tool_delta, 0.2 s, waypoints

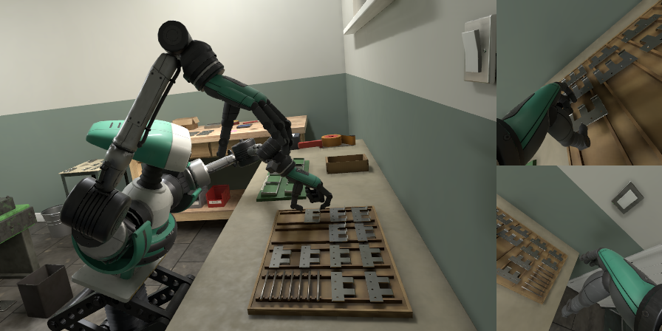R -8 130 625, -1 100 0, 98 1 -20, 96, tips 15 -12 123, 21 106 124, 4 106 125, -13 107 122, -28 104 102. L 139 418 1007, 4 100 -1, -98 4 19, 33, tips 15 -14 109, 16 -80 109, 6 -44 74, -10 -40 66, -22 -39 59. Base. Camera 1304, -3 25 97, 99 13 0

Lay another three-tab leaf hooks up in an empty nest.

R500500500 L501500501500500500501t500499500i500500500m500500500r500500500l500500499
